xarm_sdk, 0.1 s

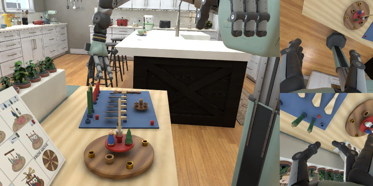R 615 -271 231, 18 15 -97, -38 92 7, 30, tips 0 -25 145, 23 103 129, 0 23 146, -23 103 129. L 418 299 479, 0 0 -100, 0 -100 0, 126, tips 0 76 145, 23 -74 147, 0 -74 147, -23 -74 147. Base. Camera 683 680 493, -26 -90 -34, -96 27 3
right.set_servo_cartesian([614.6, -270.7, 231.0, 176.0, 13.0, -158.5])
right.set_gripper_position(204)
right.move_thumb(0.0, -24.9, 144.7)
right.move_index(23.0, 102.8, 128.9)
right.move_middle(0.0, 23.1, 146.5)
right.move_ring(-23.0, 102.6, 129.2)
left.set_servo_cartesian([417.8, 299.3, 479.0, -180.0, 0.1, 0.0])
left.set_gripper_position(850)
left.move_thumb(0.0, 75.7, 144.9)
left.move_index(23.0, -74.0, 146.6)
left.move_middle(0.0, -74.0, 146.5)
left.move_ring(-23.0, -74.0, 146.5)
base.move(0.0, 0.0, 0.0)

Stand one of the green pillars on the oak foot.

right.set_servo_cartesian([628.0, -313.2, 216.0, 176.4, 12.9, -150.9])
right.set_gripper_position(206)
right.move_thumb(0.0, -25.0, 144.6)
right.move_index(23.0, 103.3, 129.2)
right.move_middle(0.0, 22.6, 146.4)
right.move_ring(-23.0, 102.7, 129.4)
left.set_servo_cartesian([417.7, 299.6, 478.7, -180.0, 0.1, 0.0])
